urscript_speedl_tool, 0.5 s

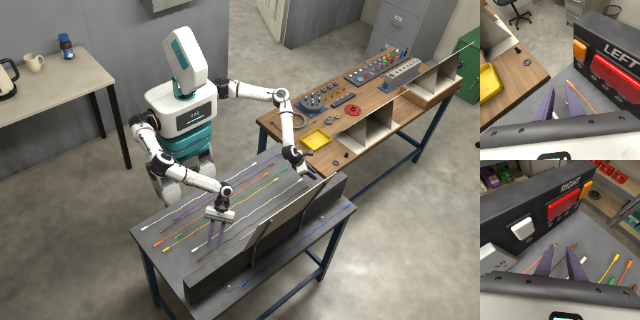R -47 1630 971, -17 78 -61, -98 -5 21, 31. L 462 1631 1404, 62 77 13, 13 6 -99, 28. Base. Camera 1716, 3 74 68, 100 -4 0

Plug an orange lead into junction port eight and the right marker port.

speedl(in_tool([-0.007, -0.040, 0.070, -0.11, 0.19, 0.24]), a=5) # right
rq_move(193) # right
speedl(in_tool([0.004, 0.043, 0.076, 0.12, 0.16, -0.27]), a=5) # left
rq_move(199) # left
set_base([0.000, 0.000, 0.000])
